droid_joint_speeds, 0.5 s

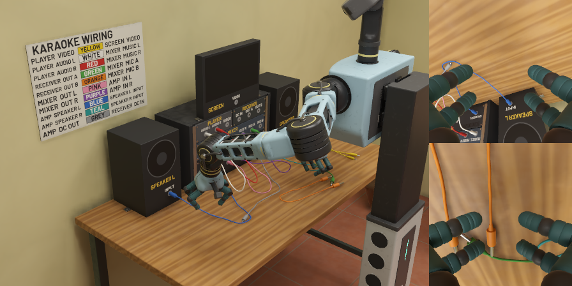R joints 46 49 -95 119 45 -74 94, 292 -147 36, 0 0 -100, 97 -26 0, 34, tips 19 -25 110, 19 25 110, -19 25 110, -19 -25 110. L joints 85 122 -106 120 93 -56 -127, 290 485 192, 26 -16 -95, 50 87 0, 57, tips 19 36 119, 19 -37 119, -19 -37 119, -19 37 119. Torso joints 815. Base. Camera -654 1480 1015, 61 -67 -41, -74 -67 -1

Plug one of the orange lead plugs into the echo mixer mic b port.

[-0.03, 0.00, 0.00, -0.01, -0.03, 0.01, 0.01, 0.69, 0.000, 0.000, 0.000, 0.000, 0.000, 0.000, 0.000, 0.000, 0.000, 0.000, 0.000, 0.000, 0.00, 0.00, 0.00, 0.00, 0.00, 0.00, 0.00, 0.49, 0.000, 0.000, 0.000, 0.000, 0.000, 0.000, 0.000, 0.000, 0.000, 0.000, 0.000, 0.000, 0.000, 0.000, 0.000, 0.000]
